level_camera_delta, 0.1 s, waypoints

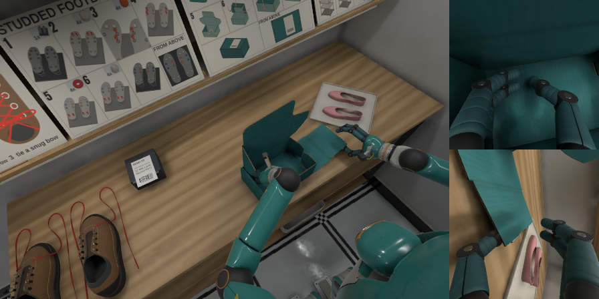R 371 782 527, -63 38 68, -14 -91 38, 54, tips 0 -36 146, 12 35 147, -12 35 146. L 68 812 407, -20 83 52, 93 0 36, 13, tips 0 16 145, 12 -14 147, -12 -13 144. Base. Camera 1636, -8 84 54, 100 10 0

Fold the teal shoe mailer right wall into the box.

R500500501499499500499t500500500i500500500m500500500 L502510499499500499501t500500500i500499501m500498503 B500500500
